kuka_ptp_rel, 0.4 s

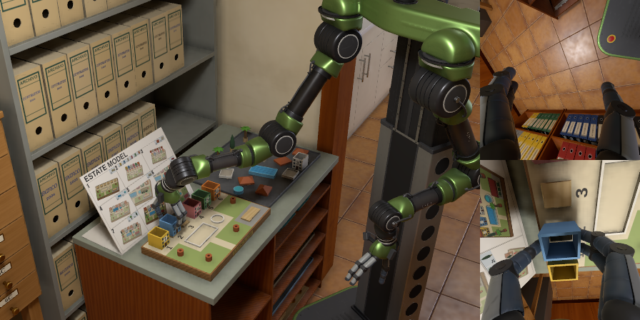R joints 3 28 62 -35 -69 -118, 671 -315 868, 0 0 -100, -51 86 0, 51, tips 0 -33 145, 12 35 146, -12 35 146. L joints -3 -41 125 0 -99 2, 236 216 827, 43 0 -90, -90 1 -43, 126, tips 0 75 145, 12 -74 147, -12 -74 147. Torso joints 697. Base. Camera 1261 1211 2095, -42 -74 -52, -87 49 0

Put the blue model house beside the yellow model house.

R: PTP_REL {A1 -0.04, A2 0.32, A3 -2.08, A4 -0.41, A5 1.42, A6 1.12}
R: GRIP(36.0)
